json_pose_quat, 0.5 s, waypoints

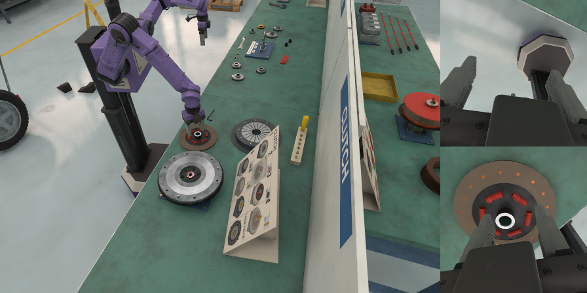R 458 -350 92, 0 0 -100, -82 -57 0, 56. L 401 366 211, 0 0 -100, 0 -100 0, 94. Base. Camera 688 -1233 927, -9 68 -73, 99 10 -2
{"right": {"position": [0.458, -0.350, 0.092], "rotation": [0.001, 0.886, -0.464, 0.000], "gripper": 0.056}, "left": {"position": [0.401, 0.366, 0.211], "rotation": [0.000, -1.000, 0.000, 0.000], "gripper": 0.094}, "base": [0.000, 0.000, 0.000]}

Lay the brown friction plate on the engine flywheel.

{"right": {"position": [0.454, -0.308, 0.079], "rotation": [-0.002, 0.889, -0.459, -0.002]}, "left": {"position": [0.401, 0.367, 0.212]}}
